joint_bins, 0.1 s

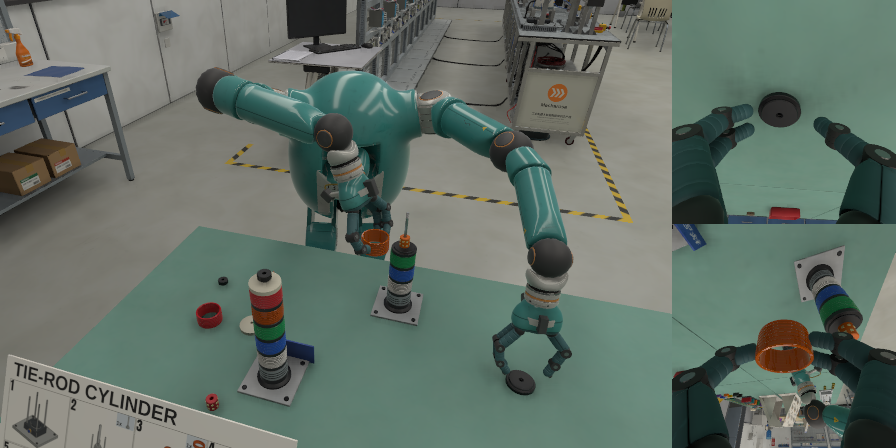R joints 135 46 -97 83 -64 58 91, 584 38 231, 21 36 -91, -87 50 0, 49, tips 0 -34 133, 12 32 134, -12 32 134. L joints 111 50 -114 40 -53 55 86, 730 337 35, 27 -5 -96, 17 99 0, 64, tips 0 41 141, 12 -40 142, -12 -40 142. Torso joints 407. Base. Camera 1316 -42 746, -84 0 -54, 0 100 1

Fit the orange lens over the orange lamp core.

137 125 132 128 131 134 136 70 128 128 128 128 128 128 128 128 128 128 128 128 128 128 128 128 129 128 128 128 128 128 128 128 128 128 128 128 128 128
